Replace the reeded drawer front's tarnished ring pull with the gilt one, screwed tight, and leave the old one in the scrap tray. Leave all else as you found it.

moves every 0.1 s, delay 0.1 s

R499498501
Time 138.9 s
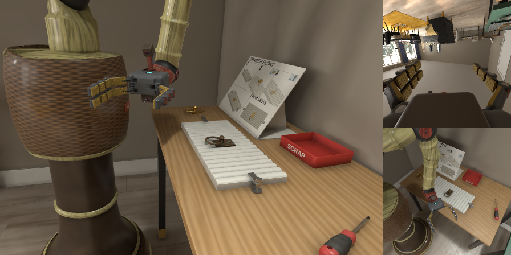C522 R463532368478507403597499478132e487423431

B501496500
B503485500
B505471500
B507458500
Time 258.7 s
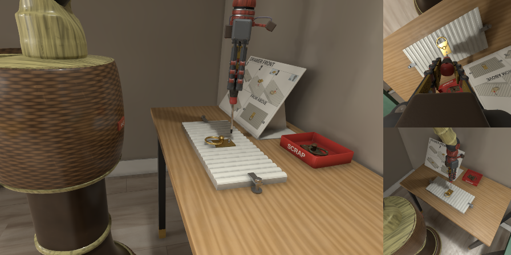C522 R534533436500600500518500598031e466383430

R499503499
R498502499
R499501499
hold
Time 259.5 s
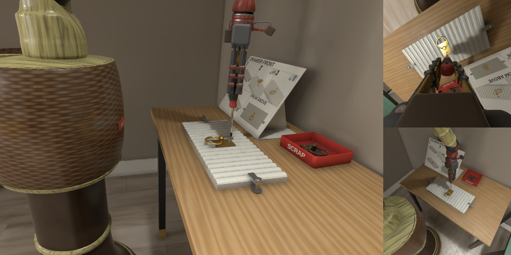C522 R534535437500600499518501598031e467385430

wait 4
R499498498
R499498497
hold
hold
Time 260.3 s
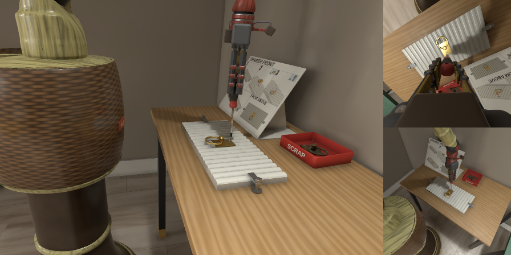C522 R534535436500600499518501598031e467385430

hold
R496502500
R494505501
R494504500
R497501499
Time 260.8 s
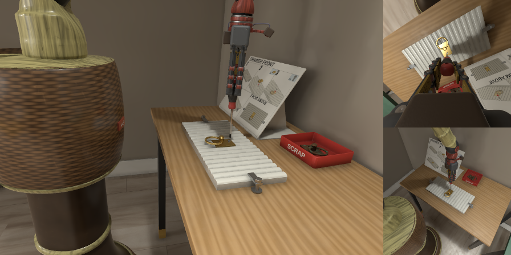C522 R533537436500600499518501598031e468385430

R499500499
R500501499
R499502499
R499503499500504500500
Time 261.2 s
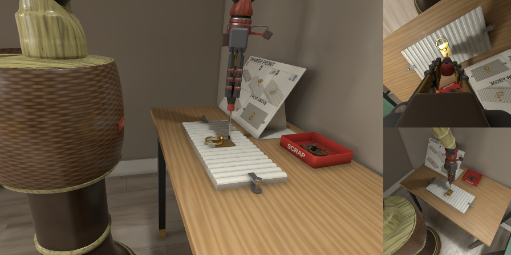C522 R532538436500600499518501598031e468386430

R499502500500523500500
R500501501500545500500
R500501501500555500500
R501501501500557500500
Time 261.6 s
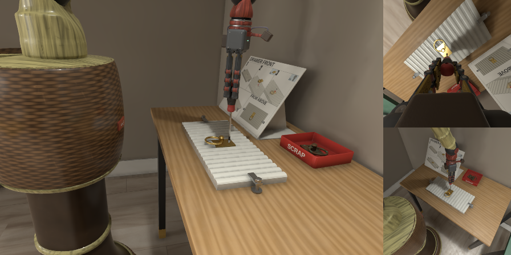C522 R533539437500600500550500586031e469386430

R501501500499557500500
R501501500500557500500
R501500499500556500500
R501500498500556500500
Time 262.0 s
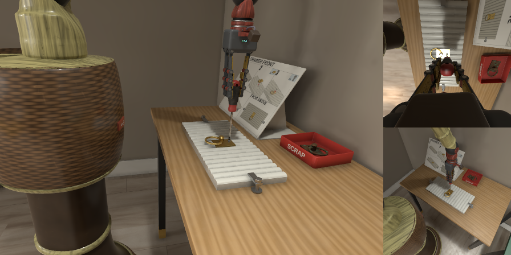C522 R534539437500600500598500519031e470387431

R501500498500557500500
R501500497500557500500
R500500497500557499500
R499500496499557499500
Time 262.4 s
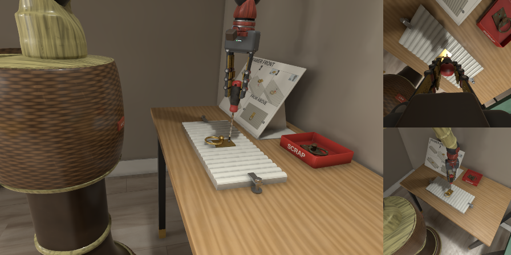C522 R535539437499600500580500439031e470388430

R499500496500557499500
R499500496500557500500
R498500496500557500500
R497500496499557500500
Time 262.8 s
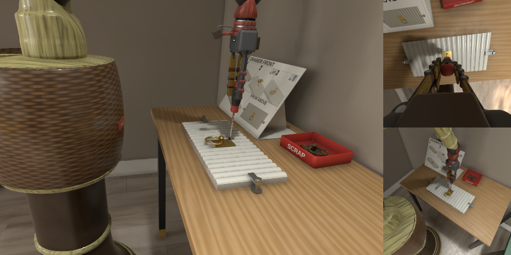C522 R535539436500600500507500400031e471388430

R496500497499557499500
R496500497499556499500
R496500497500556500500
R496500497500557500500
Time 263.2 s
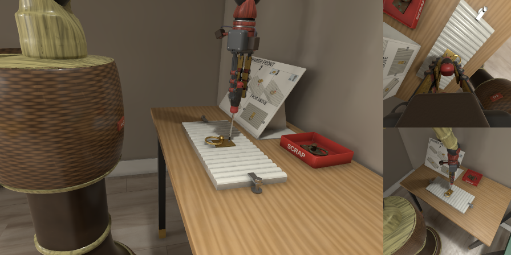C522 R535539435500600500430500429031e470388429

R496500499499557500500
R495500499499553500500
R496500499499533499500
R497500499500512499500
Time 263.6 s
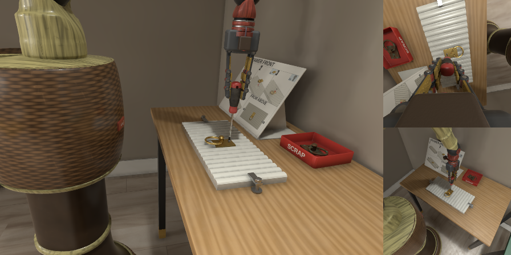C522 R534539434500600500400500504031e469388429

hold
hold
R499495499500498500500
R499492500500493500500
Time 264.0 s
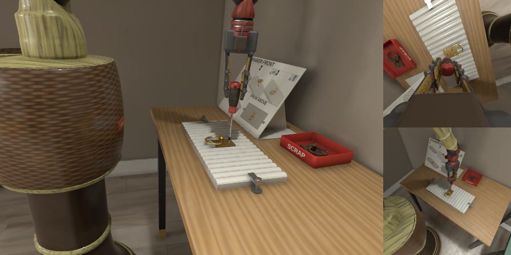C522 R533539434500600500401500515031e469387429

R499492500500475500500
R500495499500455500500
R501498499500445500500
R502499500500443500500
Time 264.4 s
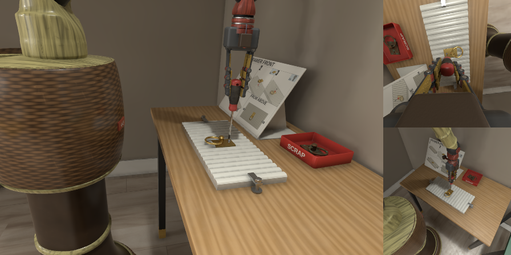C522 R534537434500600500405500467031e468387429

R502499500501443500500
R502498501501443500500
R501498501501443500500
R500497502500443500500
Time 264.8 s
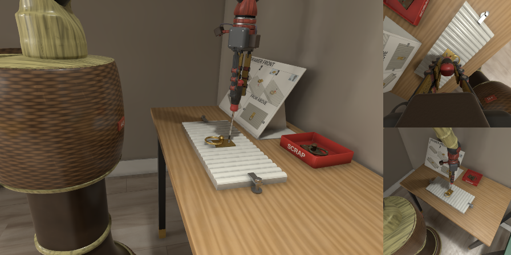C522 R535538435500600500453500412031e469387429

R499498502500443500500
R499498502500443500500
R498498501501443500500
R497498501501443500500
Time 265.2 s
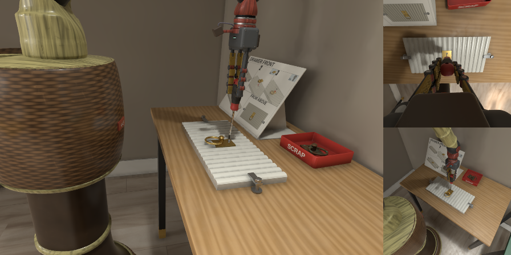C522 R535537436500600499537499407031e469387430

R497498501501444500500
R497498501500444500500
R496498501500443500500
R496499500501443500500
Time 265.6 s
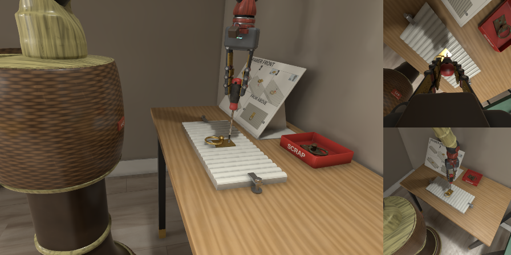C522 R534537437500600500594500466031e468387430

R496498499501443500500
R496498498501443500500
R496498498500443500500
R497498498500443500500
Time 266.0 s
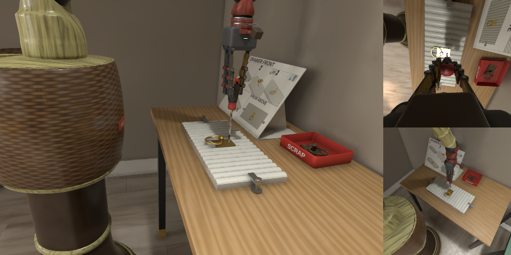C522 R533537437500600500587500550031e467387430

R497498497501443500500
R497499497501447500500
R498502497501467500500
R499505498500492500500
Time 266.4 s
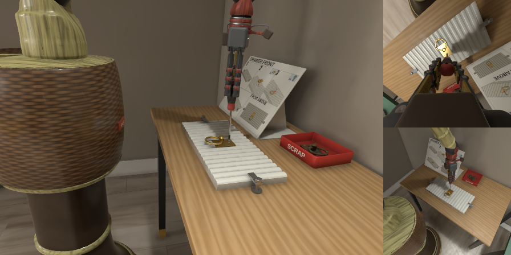C522 R532537437500600500521500598031e467386430

R499505500500522500500
R500501501499546500500
R500500501499557500500
R501500501500559500500
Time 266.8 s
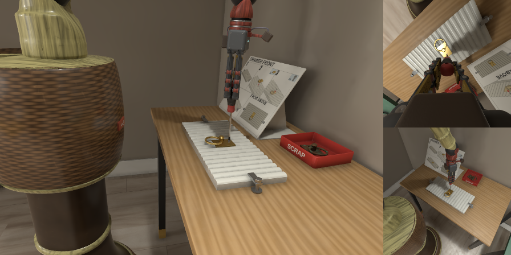C522 R533539437500600500544500590031e468388430

R501500500500559499500
R501500499500559500500
R501500499499559500500
R501500499499559500500
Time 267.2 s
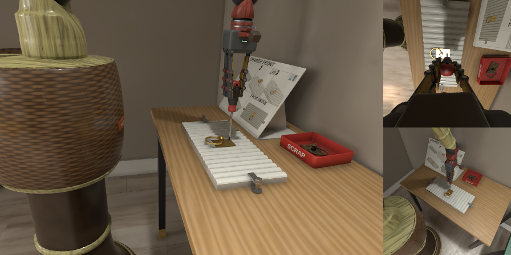C522 R534539437500600500597500523031e469388430

R501500498499559500500
R501500497500559500500
R500500496500559500500
R499500496500560499500
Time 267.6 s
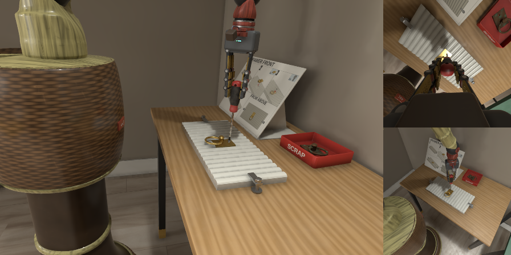C522 R535539437500600500580500440031e469389430

R499500496499560500500
R499500496499559500500
R498500496500559500500
R497500496500559499500
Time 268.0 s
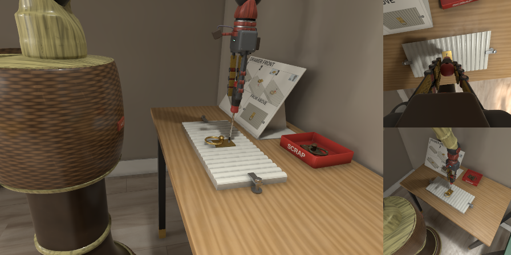C522 R535539436500600500503500400031e469389430

R496500496499559500500
R496500497499558500500
R495500498499558500500
R495500498499559500500
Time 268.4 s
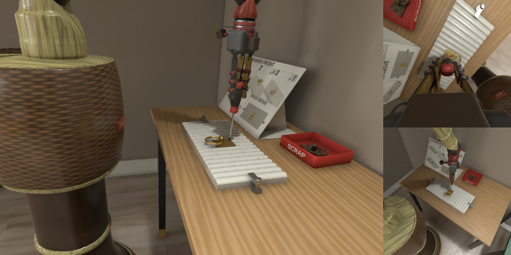C522 R535539434500600500425500434031e469389429

R495500499499559500500
R495500499500558500500
R495500500500558500500
R496500501499559500500
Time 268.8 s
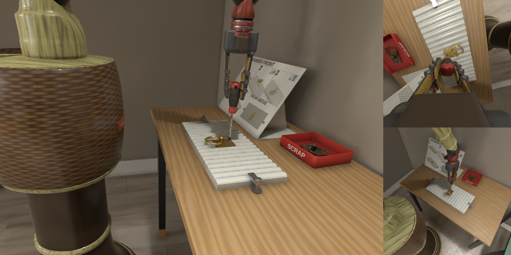C522 R533539434500600500404500527031e468388429

R497500502499558500500
R497500502500554500500
R498500501500534500500
R498500500500512500500
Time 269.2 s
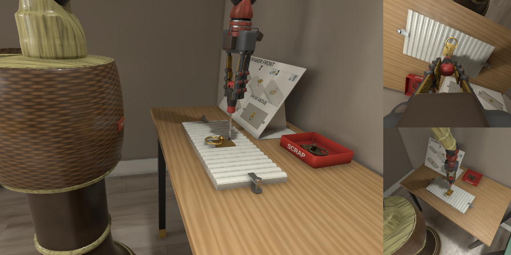C522 R532539435500600500448500585031e467388430

R498500499500502500500
hold
hold
R499495499
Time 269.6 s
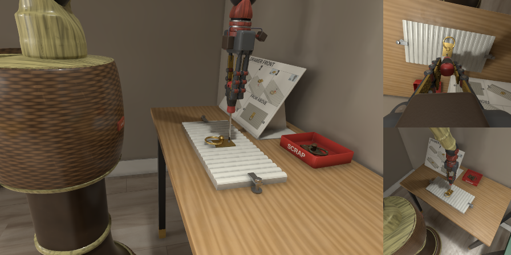C522 R532539435500600500458500591031e467388430

R499492499500496500500
R499492498500476500500
R499495497500454500500
R501497497501445500500
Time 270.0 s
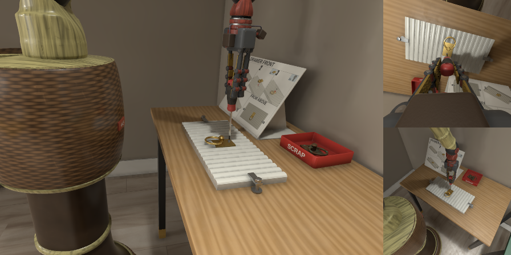C522 R532538435500600499444501583031e466387430

R502498497501443501500
R502499497500443500500
R502498498500443500500
R501498499501443500500
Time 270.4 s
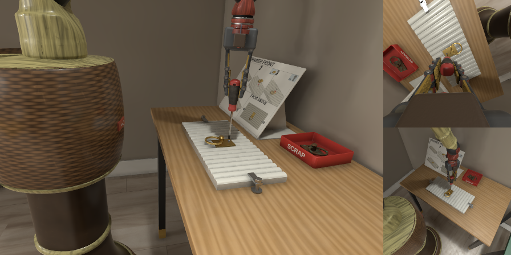C522 R533538434500600499400500503031e467387429

R502498500501443500500
R501499500500443500500
R501498500500443500500
R501498501501443500500
